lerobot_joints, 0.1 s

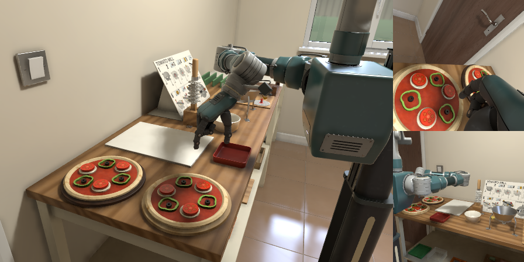R joints 90 30 -81 140 -119 84 -108, 351 64 164, 1 0 -100, 79 62 1, 55, tips 15 -1 125, 15 94 125, 6 43 74, -10 40 66, -22 39 59. Torso joints 681. Base. Camera 257 728 507, 18 -89 -42, -97 -22 4
{"j1.pos": 89.8, "j2.pos": 29.6, "j3.pos": -81.1, "j4.pos": 139.6, "j5.pos": -119.2, "j6.pos": 84.3, "j7.pos": -107.7, "grip.pos": 57, "thumb_x.pos": 15.0, "thumb_y.pos": -1.0, "thumb_z.pos": 124.6, "index_x.pos": 15.2, "index_y.pos": 94.2, "index_z.pos": 125.3, "middle_x.pos": 6.0, "middle_y.pos": 43.4, "middle_z.pos": 74.0, "ring_x.pos": -9.7, "ring_y.pos": 40.2, "ring_z.pos": 66.2, "little_x.pos": -21.7, "little_y.pos": 38.9, "little_z.pos": 59.4, "t1.pos": 681.1, "forward.pos": 0.0, "left.pos": 0.0, "turn_left.pos": 0.0}

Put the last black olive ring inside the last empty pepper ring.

{"j1.pos": 89.8, "j2.pos": 29.6, "j3.pos": -81.2, "j4.pos": 139.6, "j5.pos": -119.2, "j6.pos": 84.3, "j7.pos": -107.7, "grip.pos": 57, "thumb_x.pos": 14.8, "thumb_y.pos": -1.0, "thumb_z.pos": 124.6, "index_x.pos": 14.9, "index_y.pos": 94.4, "index_z.pos": 125.8, "middle_x.pos": 5.7, "middle_y.pos": 43.8, "middle_z.pos": 73.2, "ring_x.pos": -9.7, "ring_y.pos": 40.2, "ring_z.pos": 66.3, "little_x.pos": -21.5, "little_y.pos": 38.9, "little_z.pos": 59.3, "t1.pos": 681.1, "forward.pos": 0.1, "left.pos": -0.2, "turn_left.pos": 0.0}
